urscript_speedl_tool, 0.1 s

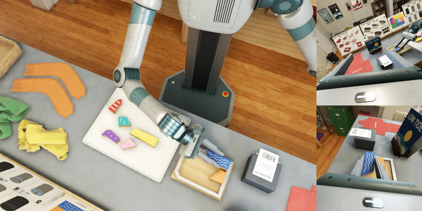R 194 1037 253, 74 58 -36, -44 0 -90, 39. L 551 774 314, -57 33 -75, -74 19 65, 128. Base. Camera 1115, -4 90 43, 100 4 0

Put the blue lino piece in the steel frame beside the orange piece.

speedl(in_tool([-0.017, 0.000, 0.012, 0.00, 0.00, 0.00]), a=5) # right
rq_move(194) # right
speedl(in_tool([0.000, 0.000, 0.000, 0.00, 0.00, 0.00]), a=5) # left
rq_move(0) # left
set_base([0.000, 0.000, 0.00])
